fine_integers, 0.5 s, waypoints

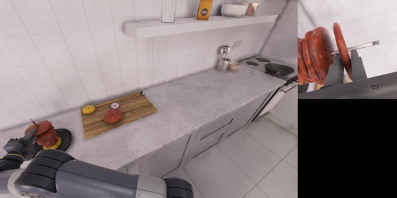R 614 454 177, 94 -35 -4, 5 0 100, 15. Base. Camera 17 117 701, 69 -36 -63, -46 -89 0
61389,45428,17709,13858,9750,9128,1534,0,0,0

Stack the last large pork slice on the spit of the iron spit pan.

61406,45403,17250,14082,9882,9062,2131,-14,18,-1
